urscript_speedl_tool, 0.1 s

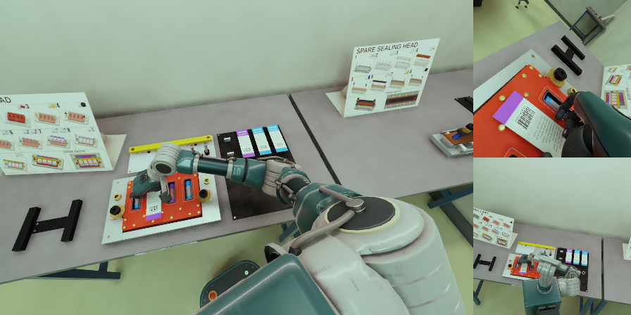R -295 629 257, -3 100 5, -97 -1 -24, 33, tips 15 14 109, 15 80 110, 6 44 67, -10 41 59, -22 40 54. Base. Head -30 56. Camera 1542, 0 83 56, 100 0 0

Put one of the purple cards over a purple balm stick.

speedl(in_tool([-0.019, -0.022, -0.049, 0.00, 0.00, 0.00]), a=5)
rq_move(162)
set_thumb([-0.013, -0.010, 0.021])
set_index([-0.009, 0.005, 0.018])
set_middle([0.000, 0.000, 0.000])
set_ring([0.000, 0.000, 0.000])
set_little([0.000, 0.000, 0.000])
set_base([0.000, 0.000, 0.00])
set_head([0.00, 0.00])
